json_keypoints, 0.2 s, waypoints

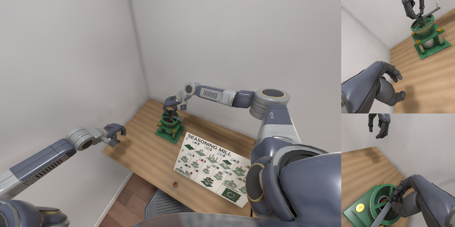R 563 -87 237, 0 0 -100, 39 92 0, 15, tips 16 31 124, 24 61 125, 7 59 125, -10 43 56, -22 42 51. L 444 219 221, 0 -1 -100, -90 43 -1, 30, tips 15 -24 124, 24 -69 126, 6 -70 125, -10 -40 66, -21 -39 59. Base. Camera 108 -12 817, 61 -10 -79, -17 -99 0
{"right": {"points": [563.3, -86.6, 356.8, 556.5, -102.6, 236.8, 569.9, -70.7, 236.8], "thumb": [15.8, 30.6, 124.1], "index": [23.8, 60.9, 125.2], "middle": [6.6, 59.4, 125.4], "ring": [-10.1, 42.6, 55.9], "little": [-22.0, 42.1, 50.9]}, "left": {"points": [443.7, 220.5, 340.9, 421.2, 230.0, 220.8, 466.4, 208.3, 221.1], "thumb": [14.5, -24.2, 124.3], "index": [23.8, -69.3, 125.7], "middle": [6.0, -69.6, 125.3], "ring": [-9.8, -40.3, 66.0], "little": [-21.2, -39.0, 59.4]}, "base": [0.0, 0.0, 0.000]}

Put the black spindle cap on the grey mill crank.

{"right": {"points": [563.5, -87.1, 356.2, 559.4, -96.6, 236.2, 567.3, -77.8, 236.2], "thumb": [15.8, 36.1, 123.1], "index": [23.3, 57.9, 124.7], "middle": [6.1, 56.9, 124.9], "ring": [-10.3, 42.8, 55.7], "little": [-21.4, 41.7, 51.1]}, "left": {"points": [443.9, 220.5, 340.8, 421.3, 230.0, 220.6, 466.9, 208.1, 221.0], "thumb": [14.7, -23.6, 124.3], "index": [23.1, -70.0, 125.7], "middle": [6.0, -69.5, 125.2], "ring": [-9.9, -40.7, 65.8], "little": [-21.5, -39.7, 58.6]}}
